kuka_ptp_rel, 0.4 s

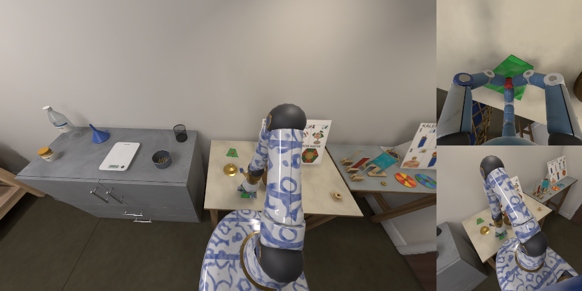R joints 4 45 2 132 -25 4 113, 377 -9 10, -1 0 -100, 0 -100 0, 13, tips 0 -15 131, 12 7 131, -13 7 132. Torso joints 590. Base. Camera 18 153 832, 66 2 -75, 3 -100 0

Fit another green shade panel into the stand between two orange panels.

PTP_REL {A1 0.59, A2 -1.27, A3 0.58, A4 0.46, A5 0.17, A6 0.90, A7 -0.33}
GRIP(0.0)
